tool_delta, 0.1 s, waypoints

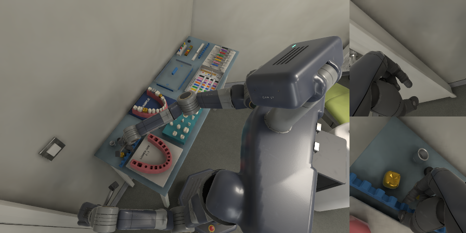R -254 990 404, 22 97 -12, -85 26 46, 0, tips 15 36 124, 16 58 125, 6 44 67, -10 40 60, -21 39 54. L -317 851 77, 0 100 0, 98 0 -22, 8, tips 15 -31 124, 15 -63 125, 6 -44 75, -10 -40 66, -21 -39 60. Base. Camera 1025, 0 84 54, 100 0 0

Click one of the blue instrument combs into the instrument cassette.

R500497490500501501501t501510497i501490496m500500497r500501498l500500498 L500500500500500501501t500501501i499499500m500500500l500500500 B500500500
